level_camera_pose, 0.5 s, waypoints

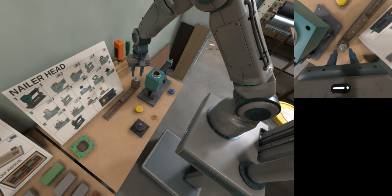R 27 530 561, 0 100 0, -97 0 -23, 36. Base. Camera 650, 13 79 59, 99 -16 0
R507632390500600500403500477036 B500500500

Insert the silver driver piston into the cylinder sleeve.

R507639390
